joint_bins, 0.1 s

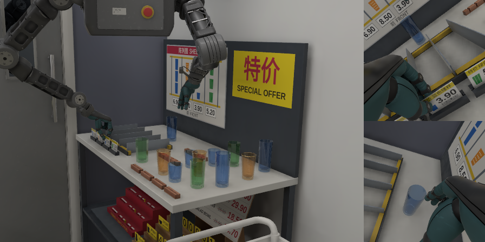R joints -58 2 17 138 32 -54 -11, 195 -283 189, -13 20 -97, 99 -2 -14, 96, tips 15 -12 123, 21 106 124, 4 106 125, -13 107 122. L joints 18 48 -85 102 37 -15 -13, 240 80 51, 2 -11 -99, -26 96 -12, 0, tips 15 -40 124, 24 -53 125, 7 -52 125, -10 -43 56. Torso joints 644. Base. Camera -1637 226 519, 94 -26 -20, -26 -96 1

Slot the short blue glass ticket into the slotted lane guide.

128 128 128 128 128 128 128 255 128 128 128 128 128 128 128 128 128 128 128 128 128 128 128 128 128 128 128 6 128 130 128 128 126 128 128 126 128 128 128 128 128 128 128 128
